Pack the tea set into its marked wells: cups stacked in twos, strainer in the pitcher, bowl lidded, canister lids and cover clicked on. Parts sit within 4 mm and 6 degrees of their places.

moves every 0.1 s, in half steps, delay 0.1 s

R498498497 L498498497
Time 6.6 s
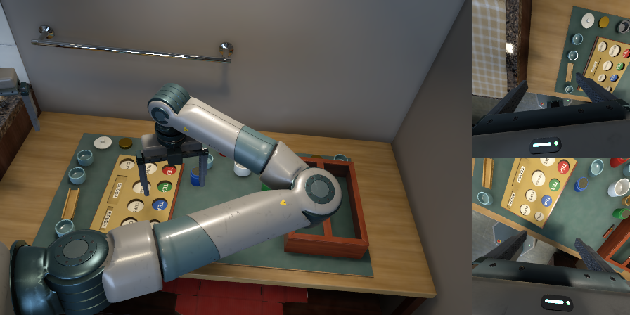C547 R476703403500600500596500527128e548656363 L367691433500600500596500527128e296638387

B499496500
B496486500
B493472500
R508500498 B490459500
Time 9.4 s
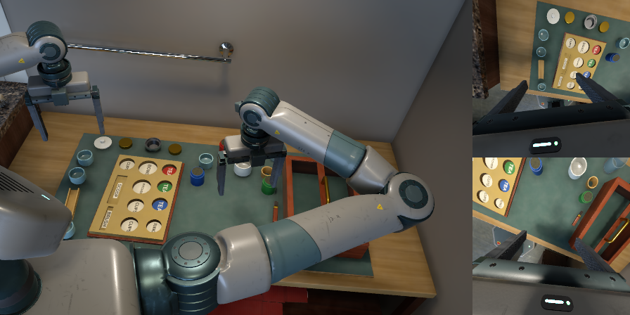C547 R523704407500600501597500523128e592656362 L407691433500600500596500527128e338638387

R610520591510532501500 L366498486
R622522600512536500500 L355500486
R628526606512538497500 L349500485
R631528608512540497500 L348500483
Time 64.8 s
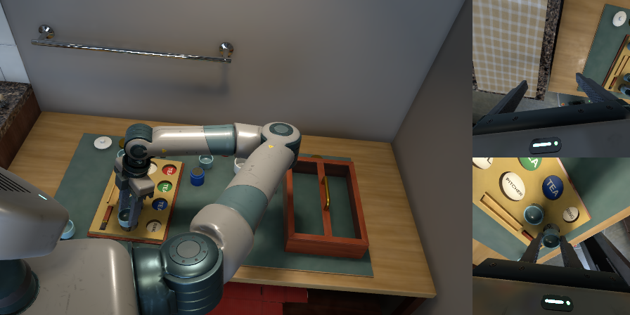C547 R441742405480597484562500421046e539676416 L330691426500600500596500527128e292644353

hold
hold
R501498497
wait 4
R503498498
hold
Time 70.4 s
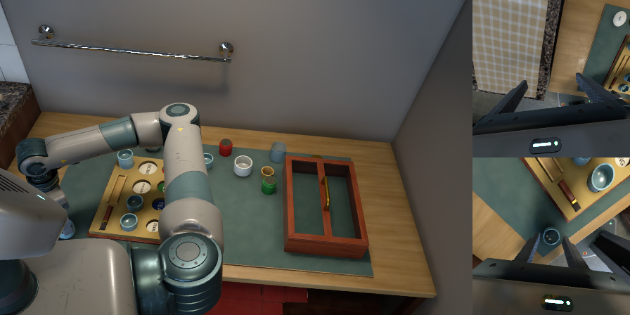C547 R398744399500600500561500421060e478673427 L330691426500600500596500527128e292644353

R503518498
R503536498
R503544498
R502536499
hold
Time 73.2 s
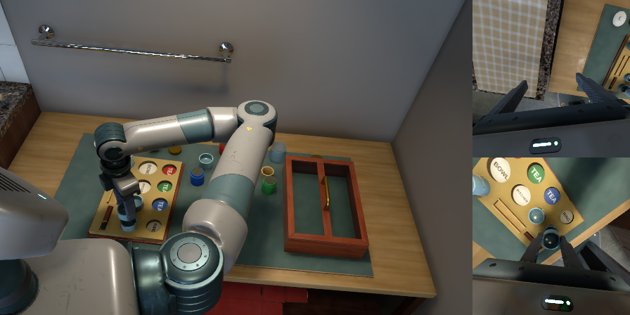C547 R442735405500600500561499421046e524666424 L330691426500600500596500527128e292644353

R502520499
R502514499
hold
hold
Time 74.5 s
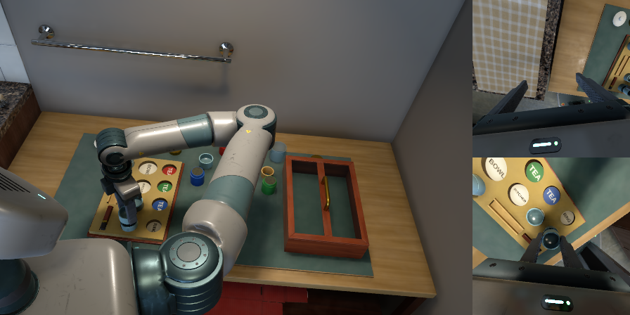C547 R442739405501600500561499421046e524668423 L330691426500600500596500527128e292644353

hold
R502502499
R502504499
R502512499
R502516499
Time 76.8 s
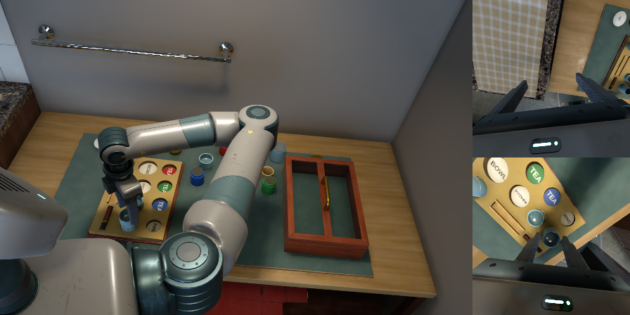C547 R443738407500600500561500421057e526668423 L330691426500600500596500527128e292644353

R579476597
R591486611e583480463
R598496618
R600502622
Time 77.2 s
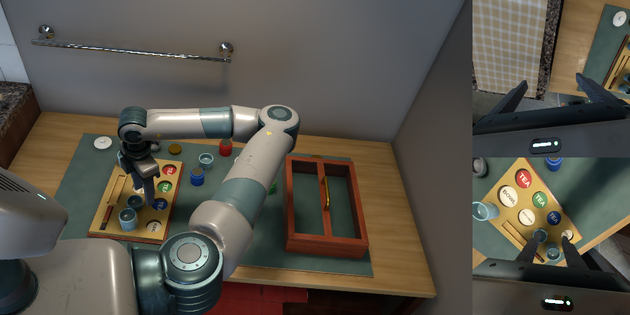C547 R454733421500600500561500421057e539664418 L330691426500600500596500527128e292644353

R600508622502500499504
R598512623
R598516623
R598518623
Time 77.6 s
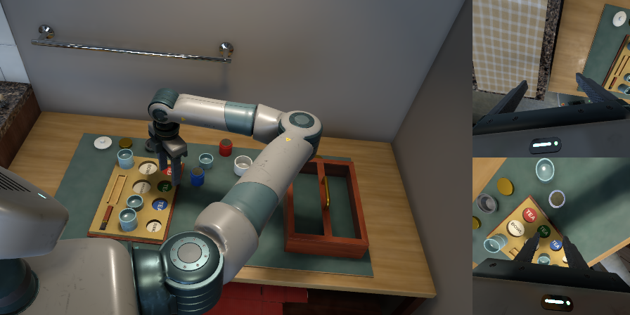C547 R469734440500600499561500421061e550663412 L330691426500600500596500527128e292643353

R598522619
R593524614
R580526596
R562526577
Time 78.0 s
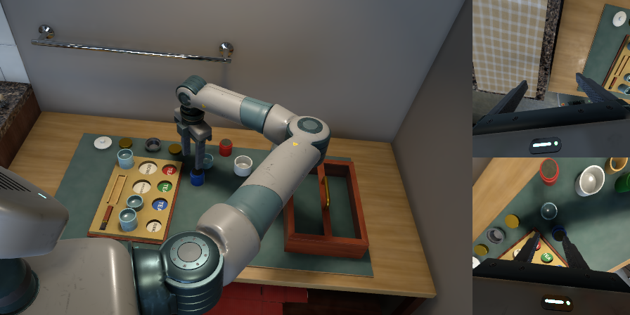C547 R485738460500600499561499421061e554664409 L330691426500600500596500527128e292643353

R541526550e490508506
R521524527e490506506
R508520509
R501516502
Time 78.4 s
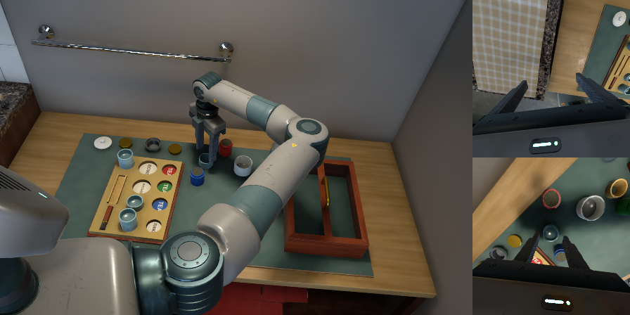C547 R494742470500600499561500421061e553666410 L330691427500600500596500527128e292643353

R499510498
R499506498
hold
hold
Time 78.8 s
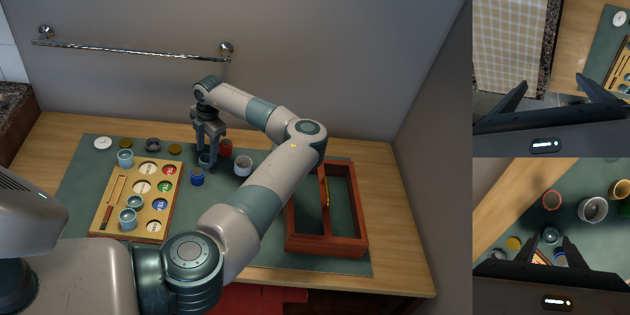C547 R494744471500600500561500421061e553666410 L330691426500600500596500527128e292643353

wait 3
R499496498
hold
hold
R498516497
R498534497
R498542497
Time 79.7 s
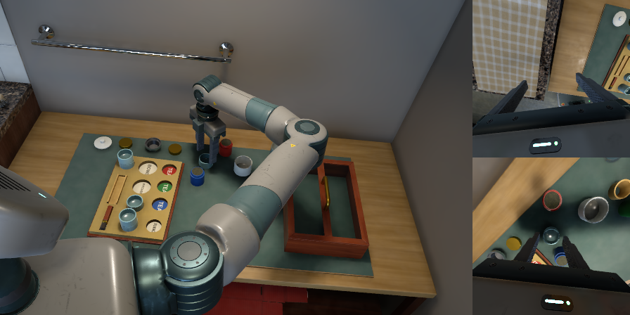C547 R493745471500600500561500421061e553666410 L330691426500600500596500527128e292643353

R499536498
hold
R501508497500500500460
R501500497500500500460
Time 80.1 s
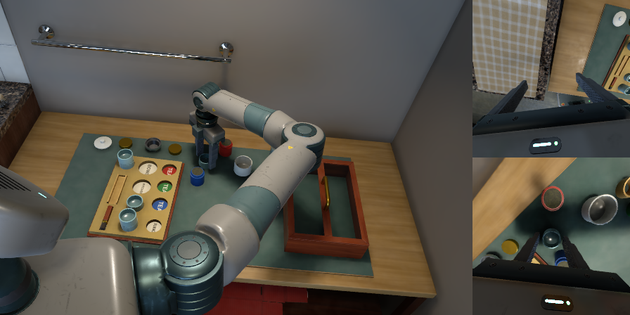C547 R493751471500600500561500421061e552669410 L330691427500600500596500527128e292643353

R501500497500500500460
R501498497500500500490
R499498498500500500490
R499498498500500500490
R499496498
R499482498
R499462498
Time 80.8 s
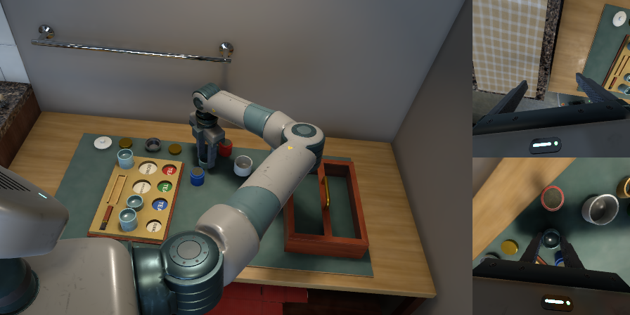C547 R493751471500600500561500421047e552669410 L330691426500600500596500527128e292643353

R501440497
R497428495
R484422481
R466424467
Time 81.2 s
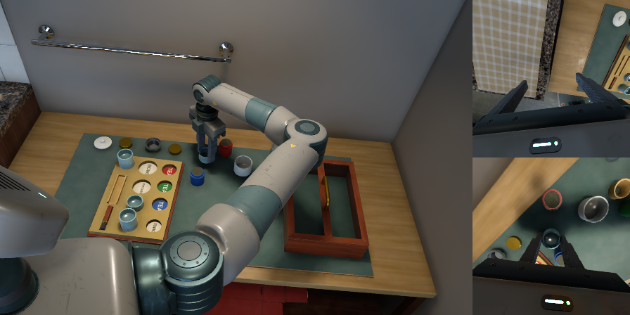C547 R493743470500600500561500421047e553667410 L330691426500600500596500527128e292643353

R440432442
R418444421e484478512
R401460403e473484518
R393472394e465488523
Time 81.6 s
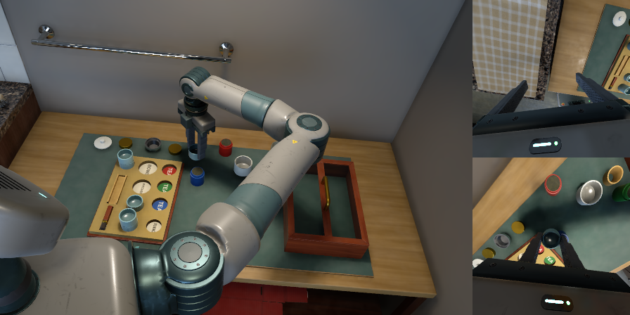C547 R484733462500600501561500421047e552662410 L330691426500600500596500527128e292643353

R391484390e458492527
R390492389e446500530 Le504500502
R387498388
R387502388
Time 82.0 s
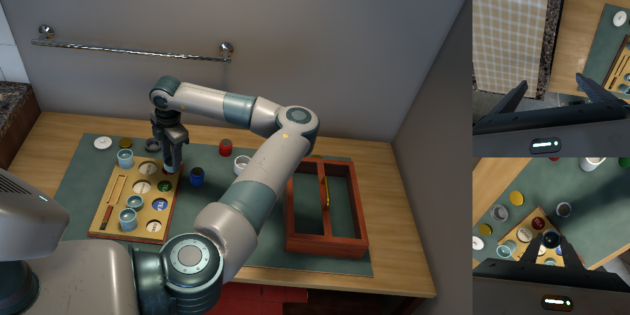C547 R466730445501600501561500421047e547661414 L330691426500600500596500527128e292644353

R392508392
R401512400
R420516420
R441518440
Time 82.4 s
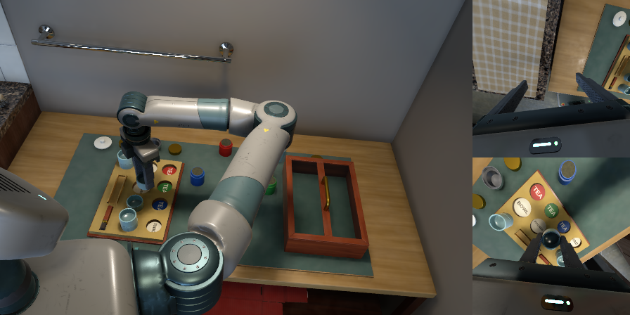C547 R449732428501600500561500421047e535662420 L330691426500600500596500527128e292643353

R466520462
R484522481
R495524491
R501522497
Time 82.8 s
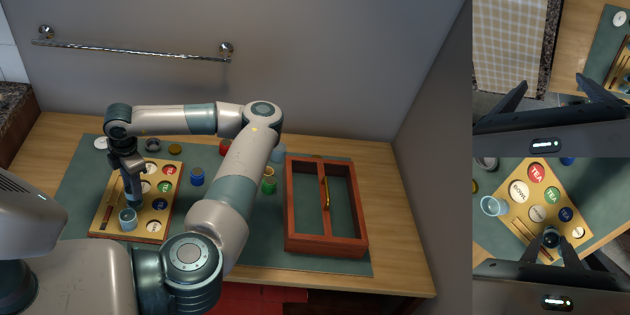C547 R443735422500600500561500421047e528665423 L330691426500600500596500527128e292643353

R501520497
R502514499
R502508499
hold
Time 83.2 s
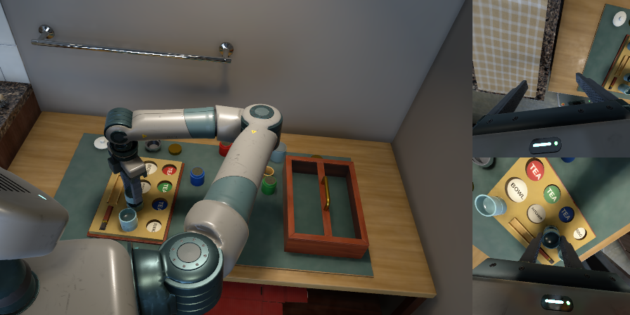C547 R443739422500600500561500421047e528667422 L330691426500600500596500527128e292643353

hold
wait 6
R502502499
R502506499
R502514496
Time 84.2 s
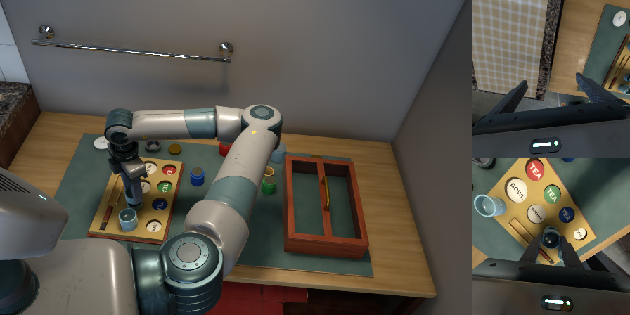C547 R443739422500600500561500421047e528668422 L330691426500600500596500527128e292643353

R502518496e496504500
R501520497e500506500
R502516499
hold
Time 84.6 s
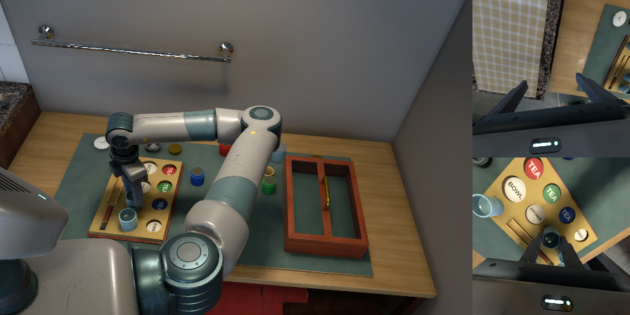C547 R443742422500600500561500421047e528668422 L330691426500600500596500527128e292643353

R501504497
hold
hold
R501502497500500500510
hold
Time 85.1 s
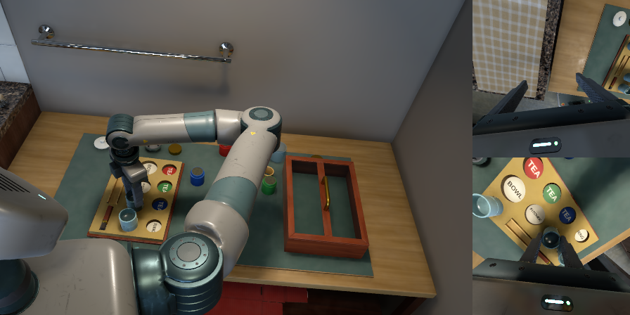C547 R443743422500600500561500421047e528669422 L330691426500600500596500527128e292643353

hold
hold
R502486499
R502468499
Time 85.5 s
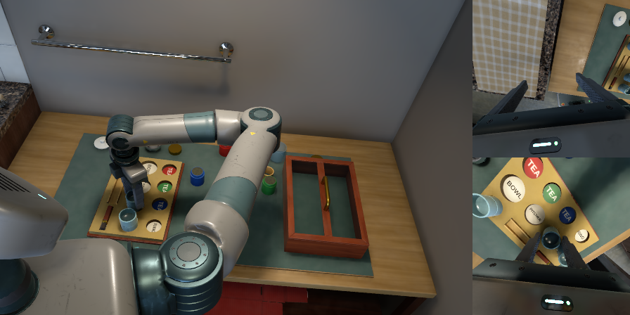C547 R443743422500600500561500421057e528669422 L330691426500600500596500527128e292643353

R512452505
R530446515502496499500
R561446532502494499500
R591452548502490496500
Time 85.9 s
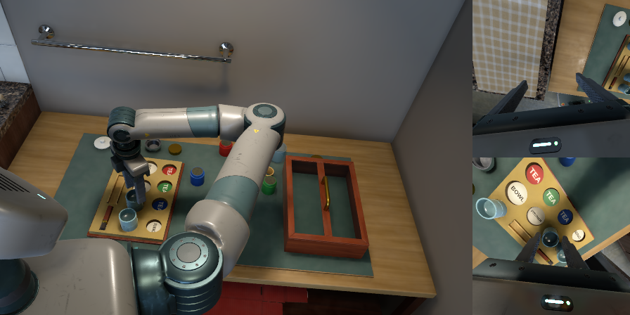C547 R446737424500600500562500422057e529666422 L330691426500600500596500527128e292643353

R617460561502488496500
R635466571502486496500
R644474575502486496500e605476442
R647478576502486496500
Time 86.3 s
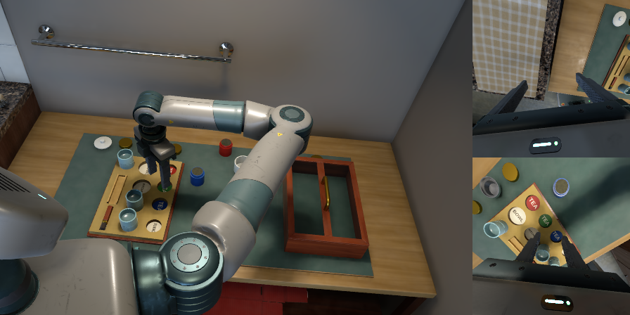C547 R464730434502600502567500426057e543662416 L330691426500600500596500527128e292643353

R647482576504486495500
R648486577504486495500
R646488578506486494500
R646492578504486495500
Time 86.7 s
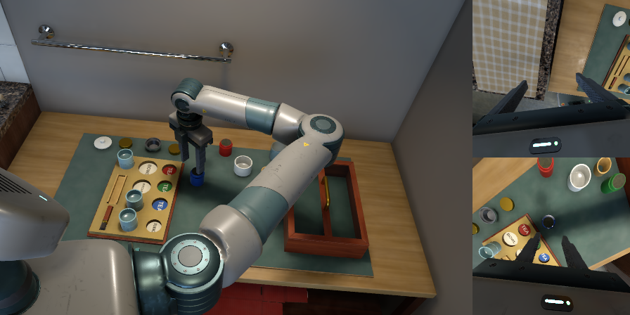C547 R487728446503600503573500432057e559659406 L330691426500600500596500527128e292643353

R645494577504486495510
R646496578505486497500e546494456
R646498578507484496500
R648502577507484496500
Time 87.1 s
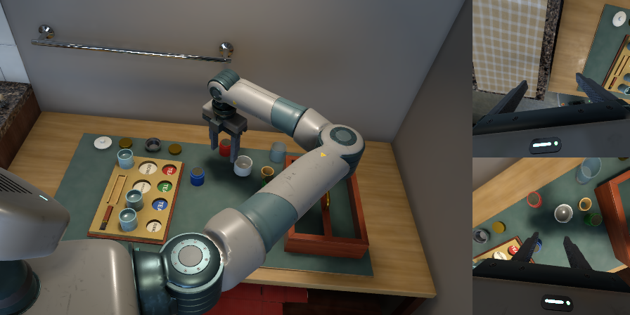C547 R510727459505600506578500437067e568659397 L330691427500600500596500527128e292643353

R647506576506484494500
R645510577506486494500
R643514576507486496500
R634518574507486496500
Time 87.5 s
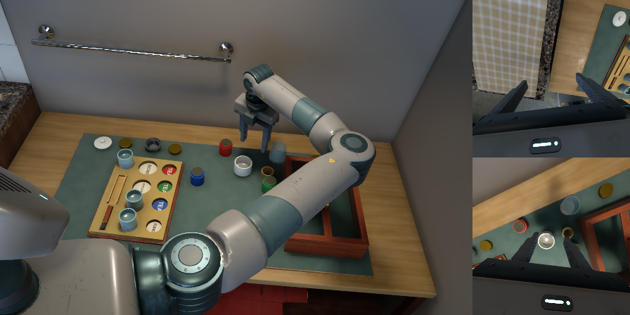C547 R534729472506599509583500444067e573659392 L331691426500600500596500527128e292643353

R617524563505488497500
R591530548505490497500
R561534532
R531534517
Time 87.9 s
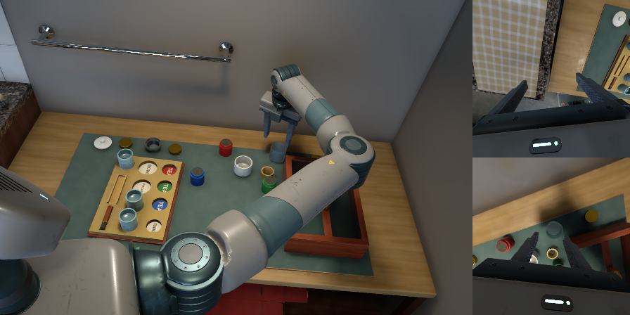C547 R553733482506599511587500450067e573660392 L331691427500600500596500527128e292643353

R511528507
R500522500e491502512
R499514498
hold
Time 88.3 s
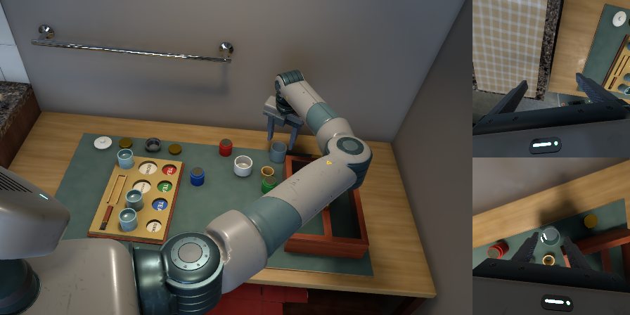C547 R555738483507599512587500451067e573662393 L331691427500600500596500527128e292643353

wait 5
R496496498
hold
hold
R496496498
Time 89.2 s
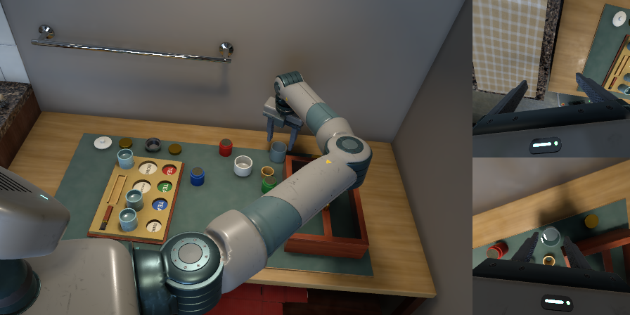C547 R555739483507599512587500451067e573662393 L331691427500600500596500527128e292643353

hold
R498496497
hold
R498504497
R498518497
R498534497
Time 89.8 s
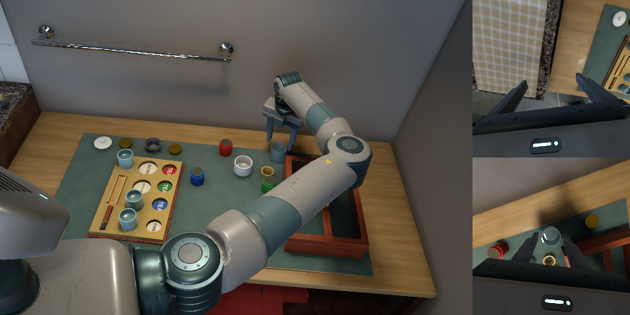C547 R555739483507599512587500451067e573662393 L331691426500600500596500527128e292643353

R498544497
R500542496
R500532496
R500520496
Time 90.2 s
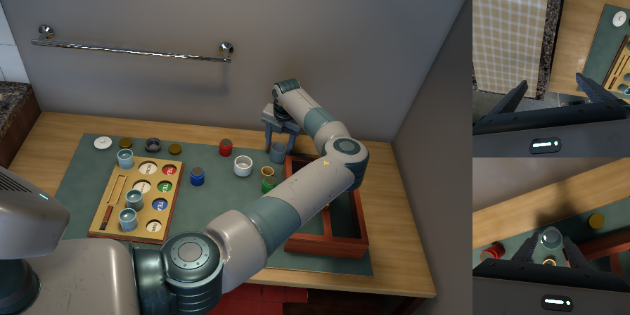C547 R555746483507599512587500451067e572664393 L331691427500600500596500527128e292643353

hold
R497502499500500500460
R497498499500500500460
R499498498500500500460
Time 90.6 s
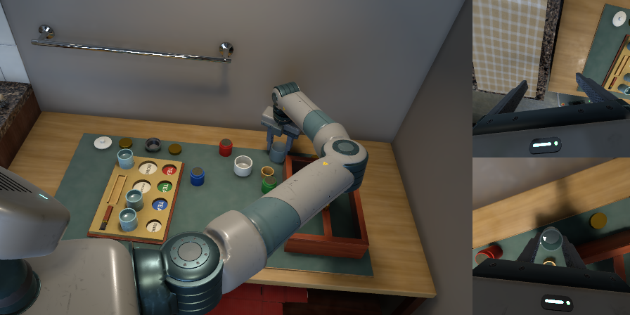C547 R555748483507599512587500451053e572665393 L331691426500600500596500527128e292643353

R499498498500500500490
R499498498500500500490
R499498498500500500490
R499486498
R499464498
R486438492
R465416484
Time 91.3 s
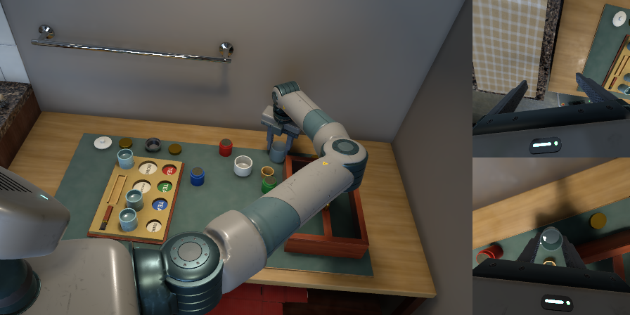C547 R555747483507599512587500451053e572665394 L331691427500600500596500527128e292643353

R432408471
R398408458
R371422446
R353438441
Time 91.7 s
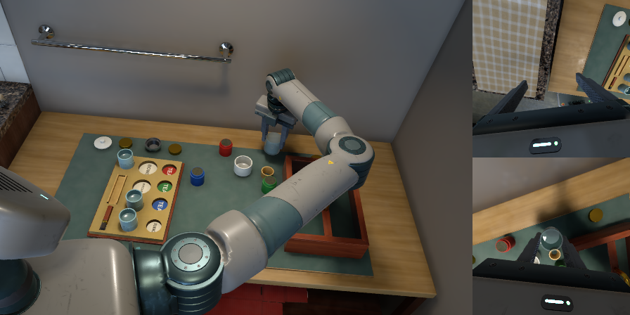C547 R546734480507599512587500450053e573660392 L331691426500600500596500527128e292643353

R344454437e473484530
R338470435e463488540
R337484434e454492548
R337494434e444498554
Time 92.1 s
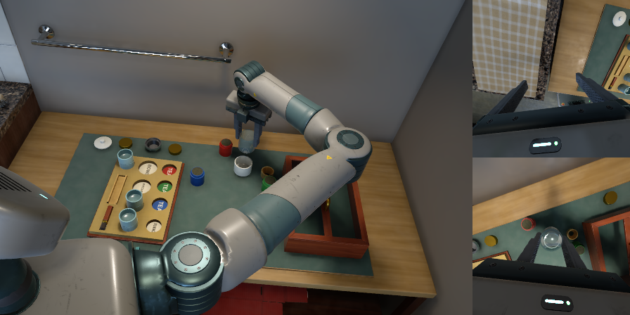C547 R523725471507599512587500450053e571658395 L331691427500600500596500527128e292643353

R337502434e435502559
R337508434e426506563
R337514434e413510568
R339518433e406508569
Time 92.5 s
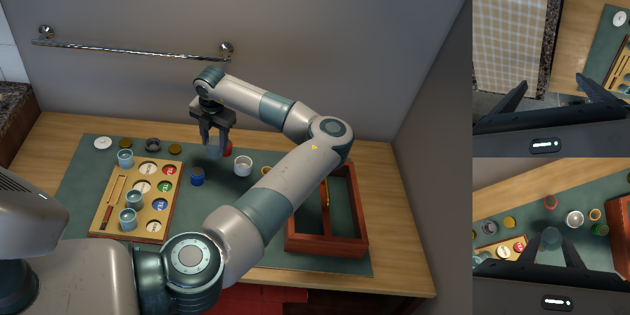C547 R497725461507599512587500450053e562657404 L330691427500600500596500527128e292643353

R339522433500500500500
R339524433
R343524435
R350526440
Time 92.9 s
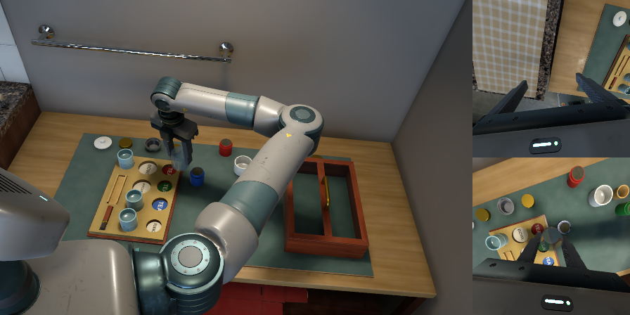C547 R471729451508599512587499450053e546659414 L330691426500600500596500527128e292643353

R371526446
R400528457
R433528470
R465526484
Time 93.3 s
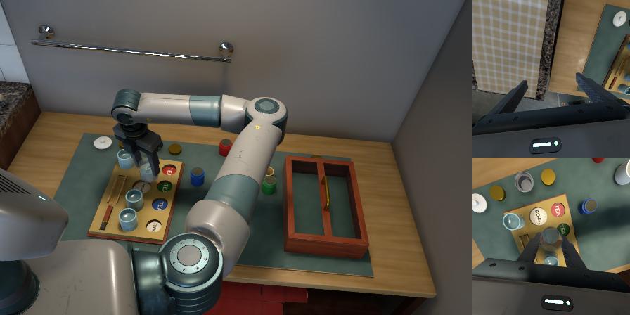C547 R449733442508599512587499450053e528662423 L330691426500600500596500527128e292643353

R486524492
R498524497
R501520497
R502516499
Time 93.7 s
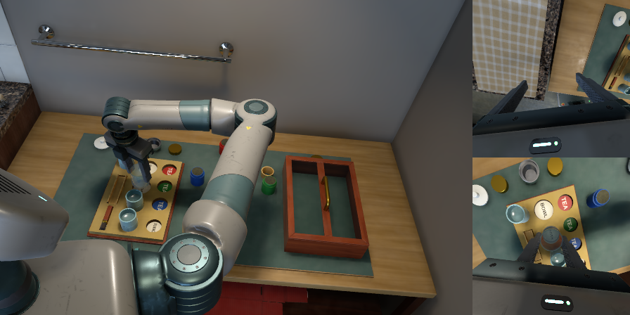C547 R444738440507599512587500450053e524665424 L330691426500600500596500527128e292643353

R502510499
hold
hold
hold
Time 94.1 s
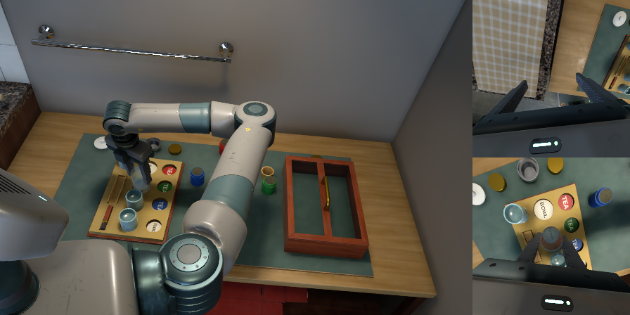C547 R444740440507599512587500450053e524667424 L330691426500600500596500527128e292643353

hold
hold
hold
R503500498
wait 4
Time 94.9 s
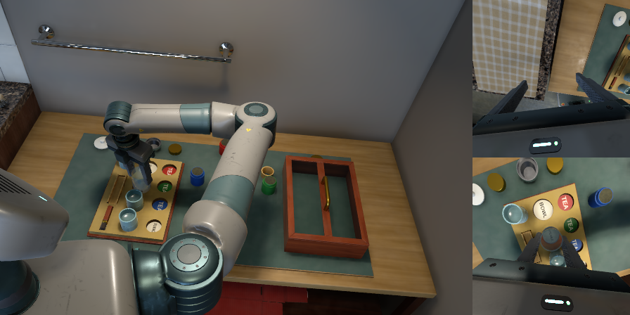C547 R445741440507599512587500450053e524667424 L330691426500600500596500527128e292643353

R499500498
R499504498
hold
R501502497
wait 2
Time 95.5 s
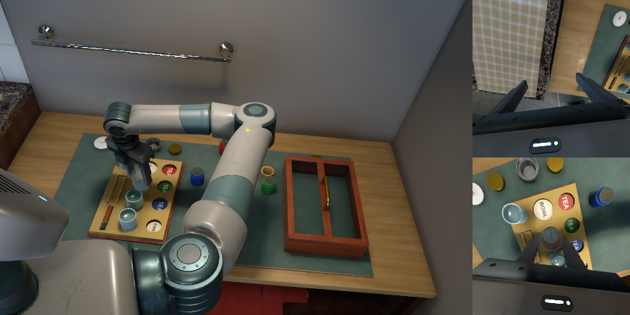C547 R445742440507599512587500450053e524667424 L330691426500600500596500527128e292643353

hold
R501498497
R501500497
R501510497
R501520497
R501524497
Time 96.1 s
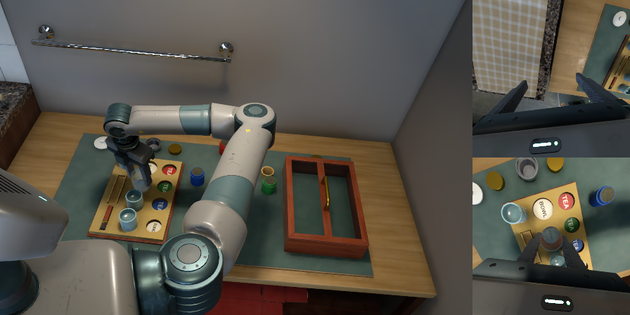C547 R445742440507599512587500450053e524668424 L330691426500600500596500527128e292643353

R499522498
hold
R502506499
hold
